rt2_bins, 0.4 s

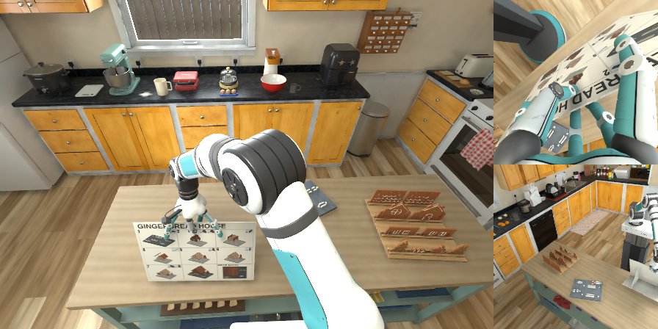R 479 353 1152, -21 0 -98, 98 0 -21, 0, tips 0 -6 145, 89 -29 145, 5 6 147, -5 6 147, -89 -29 145. Base. Camera 26 188 1876, 73 -3 -68, -3 -100 0

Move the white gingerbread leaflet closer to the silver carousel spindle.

0 128 128 117 128 128 128 222 128 128 128 128 128 128 128 128 128 128 128 128 128 128 128 128 128 128
